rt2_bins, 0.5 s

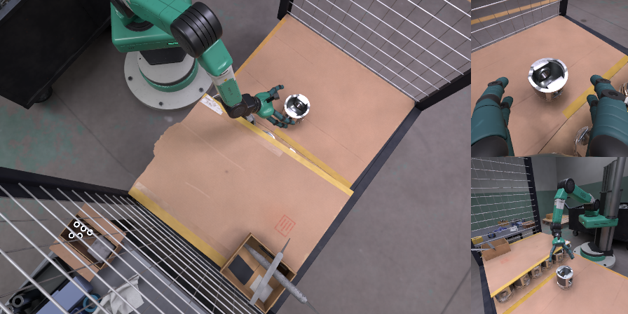R 405 486 377, -11 76 -64, 99 14 0, 126, tips 18 -74 147, 18 74 147, -18 74 147, -18 -74 147. Camera 786 274 1484, -18 1 -98, 11 99 -1

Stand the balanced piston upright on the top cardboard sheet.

0 120 167 85 128 128 128 0 128 130 128 128 126 128 128 126 128 128 130 128
